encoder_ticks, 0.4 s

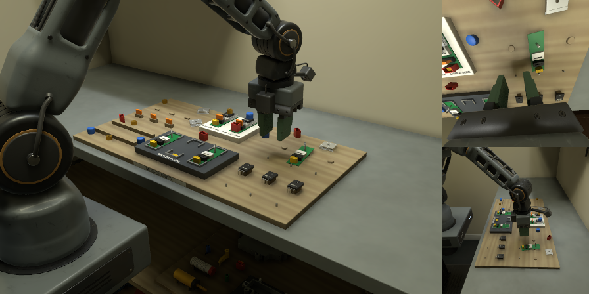R joints 19 27 101 2 49 -21, 507 -149 73, 6 1 -100, 0 -100 -1, 31. Torso joints 462. Base. Camera -215 -549 426, 72 54 -43, 59 -81 -2
2266,2354,3198,2076,2605,1814,31,462,0,0,2048

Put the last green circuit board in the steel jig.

2314,2430,3099,2077,2620,1739,31,462,0,0,2048
